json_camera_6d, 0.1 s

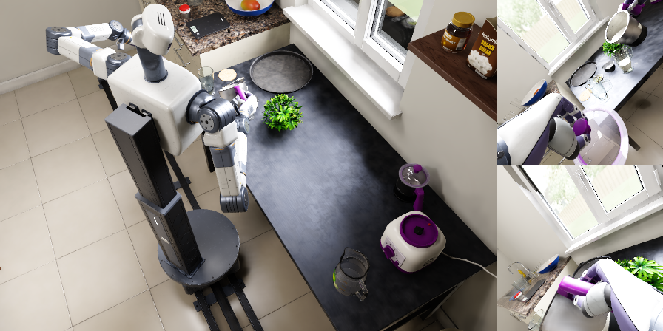R -36 -314 1860, -43 -51 74, 87 -46 19, 0, tips 15 39 122, 21 53 124, 5 45 120, -11 47 118, -27 47 107. L -484 -539 2084, 20 55 81, -95 30 4, 12, tips 16 -27 123, 24 -58 128, 3 -49 124, -12 -47 122, -28 -49 109. Base. Camera 2359, -5 -59 -80
{"right": {"position": [-0.036, -0.314, 1.860], "rotation": [-0.246, -0.724, -0.644, 0.868, -0.460, 0.186], "gripper": 0.000, "thumb": [0.015, 0.039, 0.122], "index": [0.021, 0.053, 0.124], "middle": [0.005, 0.045, 0.120], "ring": [-0.011, 0.047, 0.118], "little": [-0.027, 0.047, 0.107]}, "left": {"position": [-0.484, -0.539, 2.084], "rotation": [0.220, 0.781, -0.584, -0.955, 0.295, 0.035], "gripper": 0.012, "thumb": [0.016, -0.027, 0.123], "index": [0.024, -0.058, 0.128], "middle": [0.003, -0.049, 0.124], "ring": [-0.012, -0.047, 0.122], "little": [-0.028, -0.049, 0.109]}, "base": [0.000, 0.000, 0.000]}

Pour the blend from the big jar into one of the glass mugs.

{"right": {"position": [-0.037, -0.314, 1.857], "rotation": [-0.242, -0.719, -0.652, 0.868, -0.460, 0.185], "gripper": 0.000, "thumb": [0.020, 0.072, 0.105], "index": [0.018, 0.026, 0.109], "middle": [0.005, 0.043, 0.119], "ring": [-0.013, 0.060, 0.125], "little": [-0.026, 0.047, 0.107]}, "left": {"position": [-0.485, -0.538, 2.083], "rotation": [0.220, 0.782, -0.584, -0.955, 0.296, 0.036], "gripper": 0.000, "thumb": [0.021, -0.064, 0.108], "index": [0.018, -0.025, 0.112], "middle": [0.005, -0.042, 0.121], "ring": [-0.012, -0.047, 0.122], "little": [-0.028, -0.049, 0.109]}, "base": [0.000, 0.000, 0.000]}
